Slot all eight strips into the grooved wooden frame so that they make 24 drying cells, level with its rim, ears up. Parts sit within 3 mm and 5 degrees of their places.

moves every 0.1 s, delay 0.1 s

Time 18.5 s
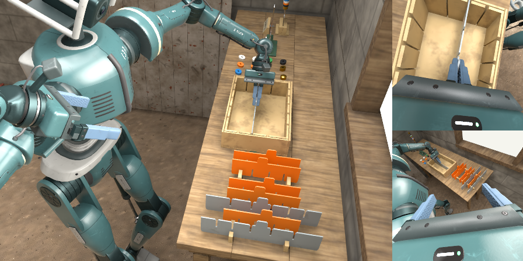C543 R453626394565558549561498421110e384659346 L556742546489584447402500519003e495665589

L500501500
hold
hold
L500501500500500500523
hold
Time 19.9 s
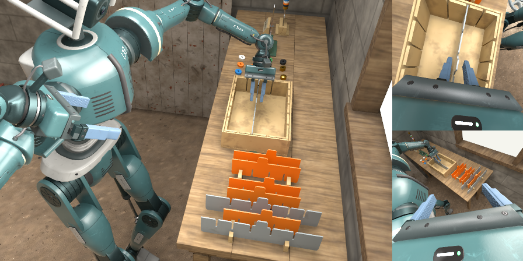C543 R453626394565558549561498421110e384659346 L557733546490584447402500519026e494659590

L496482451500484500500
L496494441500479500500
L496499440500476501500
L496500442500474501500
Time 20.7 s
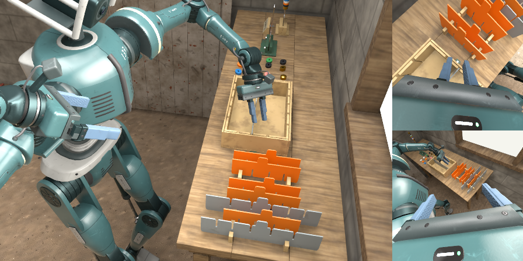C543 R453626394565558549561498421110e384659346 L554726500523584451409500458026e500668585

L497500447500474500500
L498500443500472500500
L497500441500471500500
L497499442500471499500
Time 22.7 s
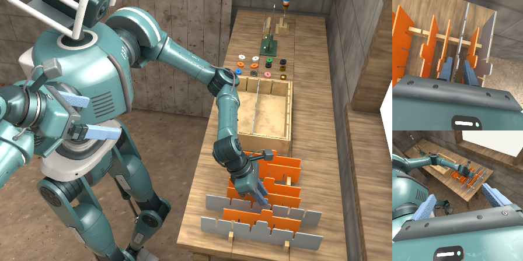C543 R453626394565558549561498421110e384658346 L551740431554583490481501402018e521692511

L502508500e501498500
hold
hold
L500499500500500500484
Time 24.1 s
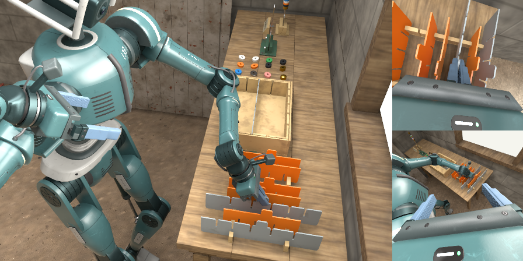C543 R453626394565558549561498421110e384658346 L552738431554583490481501402003e522689511

L500453502
L502447510500499500500
L504449522500496500500e512475515
L508465541500488500500e512474527
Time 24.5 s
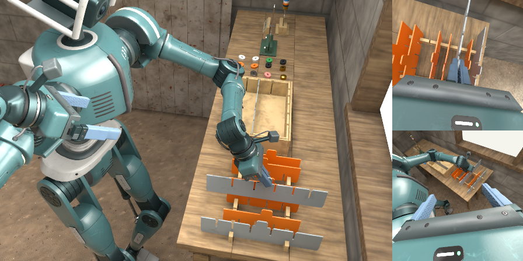C543 R453626394565558549561498421110e384658346 L553716436554583491483501401003e526680515

L512482556500480500500e510474535
L514493564500474500500e507475538
L513498566501471500500e503480538
L512501567501470500500e500482537
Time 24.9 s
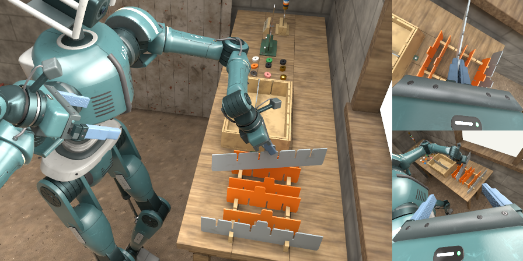C543 R453626394565558549561498421110e384659346 L558711462554583511519500402003e530670531

L512501567500470500500e498481535
Re503501499 L511501566500470500500e495485536
L511500566500470500500e492490535
L511500565501470500500e491488533
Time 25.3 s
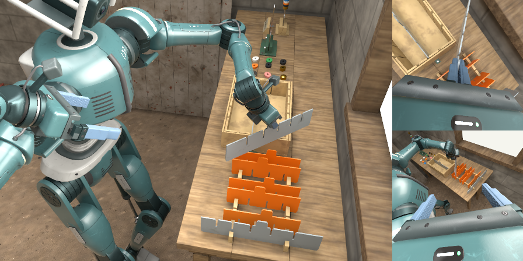C543 R453626394565558549561498421110e385659346 L563711491544583533561500420003e527664547

L510500564501470500500e490490530
L510500563500470500500e488494530
L509500564500470500500
L509499563500472500500
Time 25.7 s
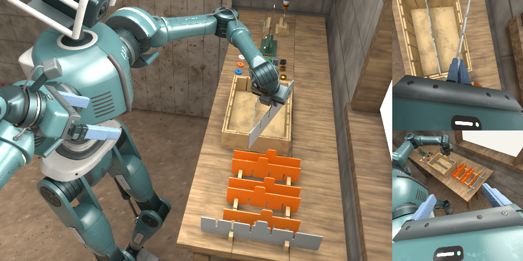C543 R453626394565558549561498421110e385659346 L567712520525583550590500456003e522661560

L510501561500476500500
L510508556501484500500
L509515548501492500500
L506518531
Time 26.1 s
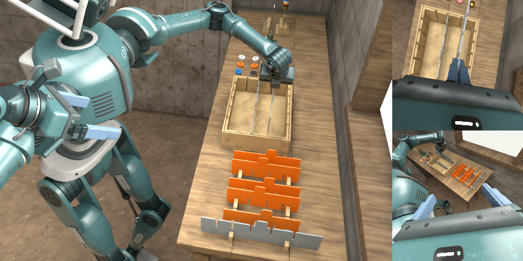C543 R453626394565558549561498421110e385659346 L571715545511583555598500480003e516661570

L503519514
L501512503500500499500
hold
hold
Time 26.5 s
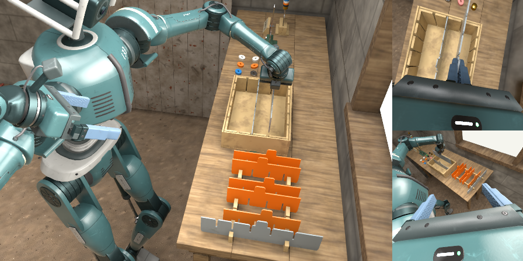C543 R453626394565558549561498421110e385659346 L571720548511583555598499481003e515662571

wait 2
L500504501500500501500
L499509502
L499512501
L499512500
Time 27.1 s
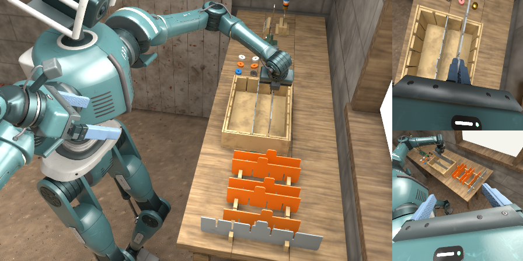C543 R453626394565558549561498421110e385659346 L571723549510583555598500481003e515663571

L500513500
L500515499499500500500
L500519499
L500522500
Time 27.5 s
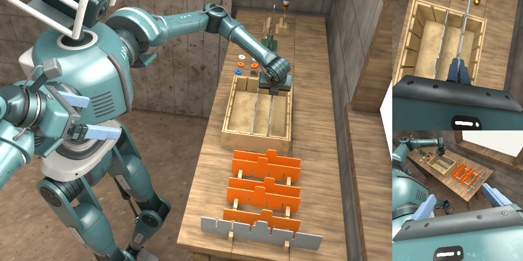C543 R453626394565558549561498421110e385659346 L571729549510583554598500481003e515665570

L500523500
L500522499
L500519500
L500514500
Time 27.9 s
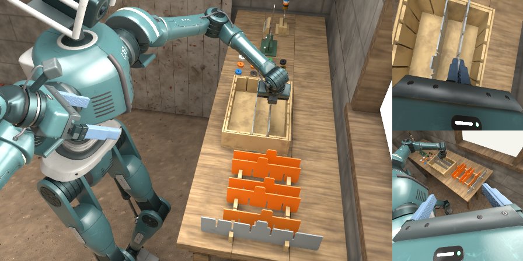C543 R453626394565558549561498421110e385659346 L571739549510583554598500481003e516669568

L500507500
hold
L500501499
hold
L500501499500500501523
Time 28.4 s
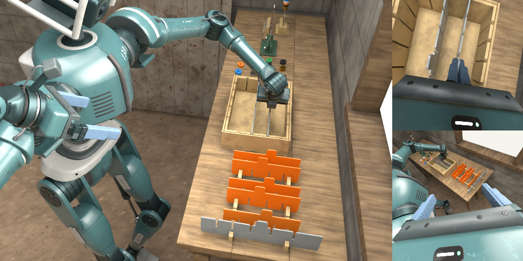C543 R453626394565558549561498421110e385659346 L571742549511583555598500481003e516669568

hold
L500501500
hold
hold
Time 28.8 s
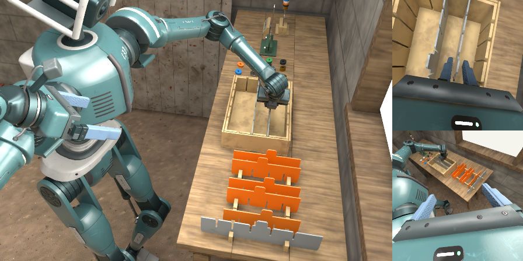C543 R453626394565558549561498421110e385659346 L571742549510583555598501481026e516669567

hold
L500498500
L499488497
L498476492e501489502
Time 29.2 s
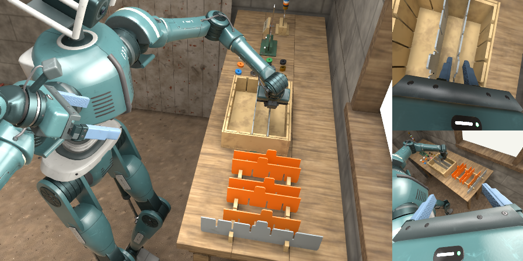C543 R453626394565558549561498421110e385659346 L571740548510583555598501481026e516669568

L496467480500501499500
L494465467500503500500
L491475454500509500500
L490487444501516500500
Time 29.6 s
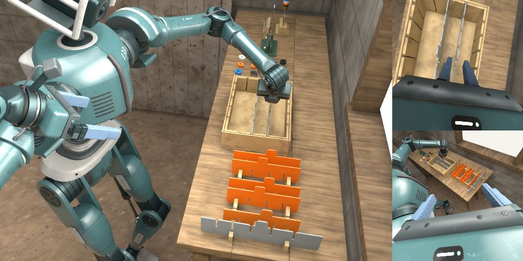C543 R453626394565558549561498421110e384659346 L569727535514583553597500474026e519665565

L489495440501521500500
L489499439501523500500
L489500439501524499500e514502468
L489500438501525499500
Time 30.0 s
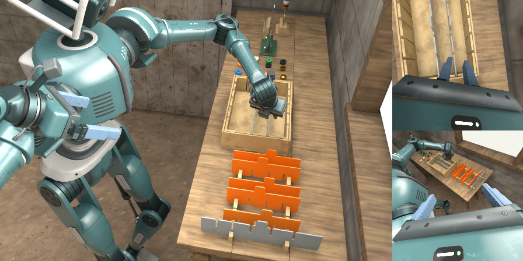C543 R453626394565558549561498421110e384659346 L564726508532582547583500444026e525667552

L489500438500525500500
L489500438500525500500
L489500438500525499500
L488500437500524499500
